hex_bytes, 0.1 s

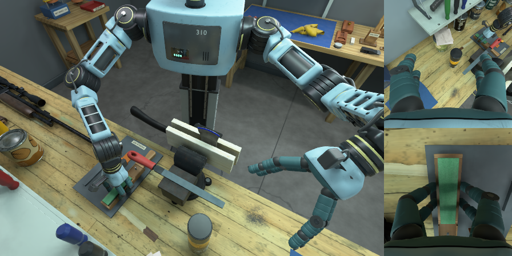R -273 724 302, -8 98 -16, -85 1 52, 36, tips 18 -25 130, 19 27 131, -19 27 131, -19 -26 131. L 151 366 130, -71 67 -22, -31 0 95, 112, tips 19 66 131, 19 -66 131, -19 -66 131, -19 66 131. Base. Camera 753, 0 77 64, 100 0 0

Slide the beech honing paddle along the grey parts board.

82A7FC7EE800800800CF1800800800800800800800800800800800800800800800800800800000800800800800800800800800800800800800800800800
